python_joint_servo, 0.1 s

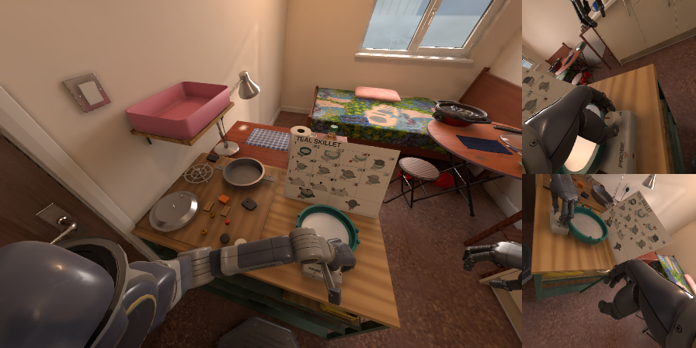R joints 83 60 -54 75 85 -99 -67, 415 -477 182, 0 0 -100, 64 77 1, 34, tips 15 23 124, 24 71 125, 6 72 125, -10 41 66, -21 39 60. L joints 6 29 -68 98 22 -65 9, 364 -147 78, 5 -9 -99, -49 87 -10, 24, tips 15 -26 124, 24 -65 125, 6 -65 125, -10 -43 56, -22 -42 51. Torso joints 610. Base. Camera 112 22 675, 69 21 -69, 30 -96 0
right.servo_j([1.441, 1.045, -0.935, 1.300, 1.480, -1.721, -1.162])
right.gripper.move(0.034)
right.move_thumb(0.015, 0.023, 0.124)
right.move_index(0.024, 0.071, 0.125)
right.move_middle(0.006, 0.072, 0.125)
right.move_ring(-0.010, 0.041, 0.066)
right.move_little(-0.021, 0.039, 0.060)
left.servo_j([0.105, 0.510, -1.194, 1.718, 0.386, -1.139, 0.153])
left.gripper.move(0.024)
left.move_thumb(0.015, -0.026, 0.124)
left.move_index(0.024, -0.065, 0.125)
left.move_middle(0.006, -0.065, 0.125)
left.move_ring(-0.010, -0.043, 0.056)
left.move_little(-0.022, -0.042, 0.051)
torso.move(0.610)
base.move(0.000, 0.000, 0.000)

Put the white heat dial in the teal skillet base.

right.move_thumb(0.015, 0.022, 0.124)
left.servo_j([0.097, 0.520, -1.188, 1.706, 0.403, -1.144, 0.151])
left.gripper.move(0.009)
left.move_thumb(0.016, -0.041, 0.121)
left.move_index(0.023, -0.058, 0.123)
left.move_middle(0.006, -0.058, 0.123)
left.move_little(-0.021, -0.041, 0.052)
